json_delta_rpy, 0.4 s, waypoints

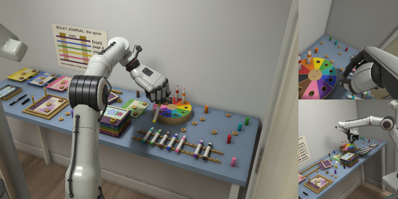R 597 250 126, 19 -6 -98, 28 -95 11, 0, tips 29 51 178, 30 78 175, 8 57 90, -14 54 83, -31 53 78. Base. Camera -168 -559 811, 56 65 -52, 75 -66 0

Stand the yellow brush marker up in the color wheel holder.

{"arm": {"position": {"x": 69.1, "y": -12.1, "z": 25.7}, "rotation": {"roll": 9.7, "pitch": -25.9, "yaw": -6.2}, "thumb": {"thumb_x": 0.5, "thumb_y": 4.5, "thumb_z": -1.1}, "index": {"index_x": -0.4, "index_y": -4.3, "index_z": -1.7}, "middle": {"middle_x": 0.0, "middle_y": -0.8, "middle_z": 0.7}, "ring": {"ring_x": -0.3, "ring_y": 0.1, "ring_z": -0.1}, "little": {"little_x": 0.7, "little_y": 0.2, "little_z": 0.2}}}
